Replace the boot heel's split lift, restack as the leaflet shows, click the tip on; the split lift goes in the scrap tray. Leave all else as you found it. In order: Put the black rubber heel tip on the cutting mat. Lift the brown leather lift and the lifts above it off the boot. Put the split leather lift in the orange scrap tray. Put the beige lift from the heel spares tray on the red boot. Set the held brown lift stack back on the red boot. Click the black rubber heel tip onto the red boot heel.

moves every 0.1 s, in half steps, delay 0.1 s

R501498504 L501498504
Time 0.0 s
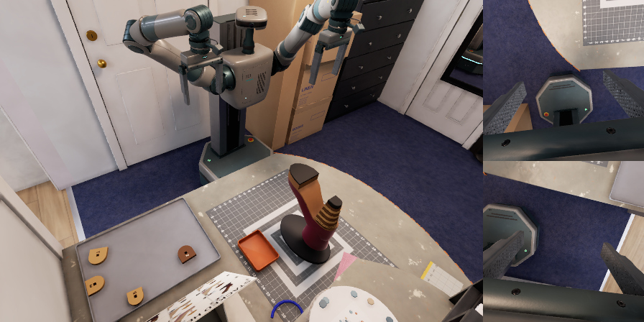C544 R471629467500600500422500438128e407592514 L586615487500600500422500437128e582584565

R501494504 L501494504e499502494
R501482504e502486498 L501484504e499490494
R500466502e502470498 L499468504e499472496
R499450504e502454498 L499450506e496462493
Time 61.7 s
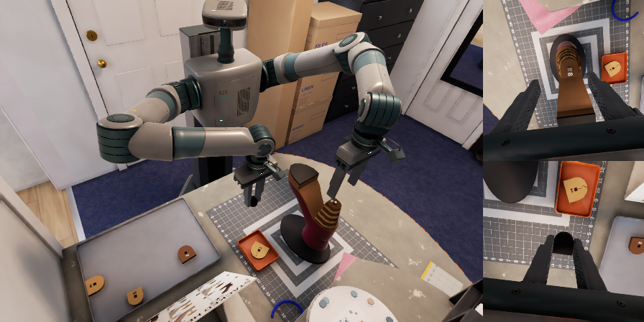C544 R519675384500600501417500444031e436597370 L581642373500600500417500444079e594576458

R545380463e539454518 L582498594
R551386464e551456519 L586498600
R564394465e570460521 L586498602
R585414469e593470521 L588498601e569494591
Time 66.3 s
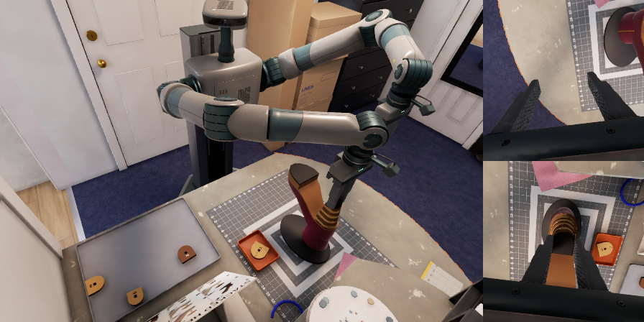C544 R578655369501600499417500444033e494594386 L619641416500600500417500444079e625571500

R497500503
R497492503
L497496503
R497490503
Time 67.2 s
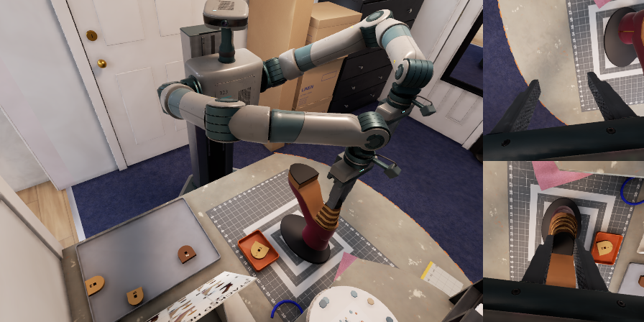C544 R578655369500600500417500444033e495594386 L619641415500600500417500444079e625571501

R496500501500500500506
R498488498
R498466498500500500515
R496432501
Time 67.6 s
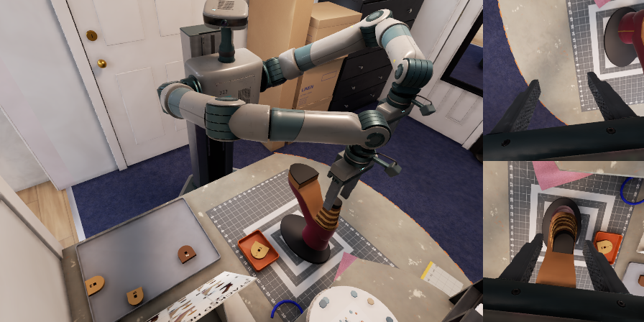C544 R578654369500600500417500444066e495594386 L619641416500600500417500444079e625571501

R497406503500500498514
R497394503
R497396503500500500505
R496418501
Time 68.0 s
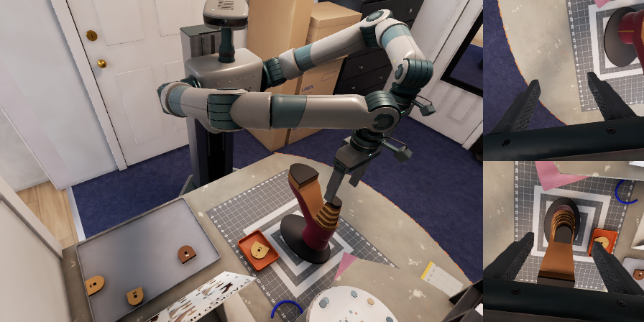C544 R578639369500600500417500444095e497588391 L619641416500600500417500444079e625571501

R496442501
R496470501
hold
hold
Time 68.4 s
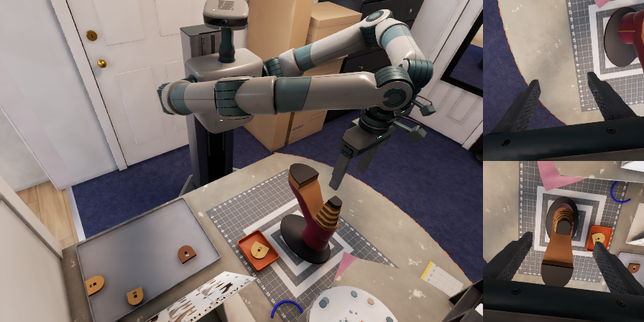C544 R578628369500600500417500444100e501584396 L619641416500600500417500444079e625571501

hold
hold
hold
hold
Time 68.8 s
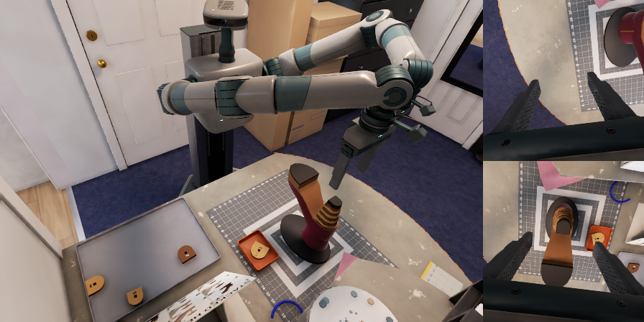C544 R578627368500600500417500444100e501584396 L619641415500600500417500444079e625571501

hold
hold
hold
hold
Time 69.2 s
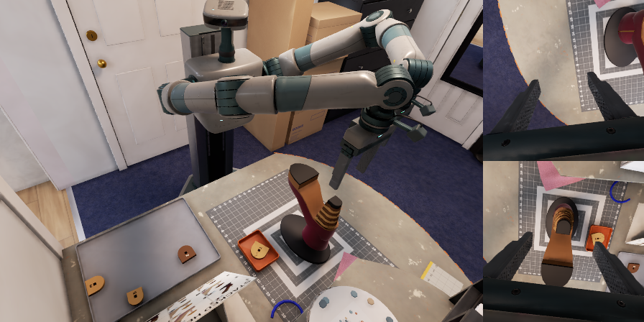C544 R578627369500600500417500444100e501584396 L619641415500600500417500444079e625571501

done
